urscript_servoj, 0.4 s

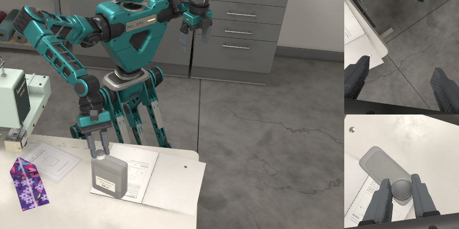R joints -23 123 6 97 -79 42 35, 511 -474 215, 48 -13 -87, -24 -97 1, 31. L joints 134 8 -102 75 -47 97 -116, 410 -5 401, 0 0 -100, 0 100 0, 94. Torso joints 142. Camera 1360 -998 1155, -57 54 -62, 65 76 7
servoj([-0.4069, 2.1529, 0.1013, 1.6973, -1.3712, 0.7281, 0.6094]) # right
rq_move(172) # right
servoj([2.3417, 0.1447, -1.7886, 1.3016, -0.8147, 1.6997, -2.0199]) # left
rq_move(0) # left
set_torso([0.142])

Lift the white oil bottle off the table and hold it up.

servoj([-0.3824, 2.1016, 0.1895, 1.7907, -1.3049, 0.7446, 0.3415]) # right
rq_move(254) # right
servoj([2.3425, 0.1466, -1.7883, 1.3047, -0.8148, 1.6986, -2.0188]) # left
